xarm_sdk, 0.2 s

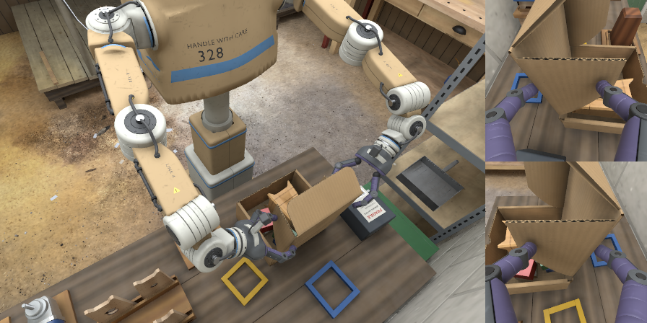R 568 -151 237, 13 81 -57, 99 -14 2, 70, tips 0 -44 146, 0 43 147. L 573 62 237, 10 -82 -57, -99 -11 -1, 70, tips 0 45 147, 0 -42 147. Base. Camera 710 -394 896, -46 35 -81, 56 82 4
right.set_servo_cartesian([567.9, -151.2, 237.5, 178.3, -55.2, 83.1])
right.set_gripper_position(474)
right.move_thumb(0.0, -43.9, 145.7)
right.move_index(0.0, 43.0, 146.9)
left.set_servo_cartesian([572.6, 62.3, 237.4, -178.6, -55.4, -84.5])
left.set_gripper_position(474)
left.move_thumb(0.0, 44.6, 146.8)
left.move_index(0.0, -42.4, 146.8)
base.move(0.0, 0.0, 0.0)

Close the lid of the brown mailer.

right.set_servo_cartesian([545.0, -143.7, 227.6, 168.5, -55.1, 93.2])
right.set_gripper_position(475)
right.move_thumb(0.0, -43.9, 145.9)
left.set_servo_cartesian([550.1, 54.3, 227.5, -169.6, -55.4, -94.5])
left.set_gripper_position(472)
left.move_thumb(0.0, 43.6, 145.8)
left.move_index(0.0, -42.6, 146.8)
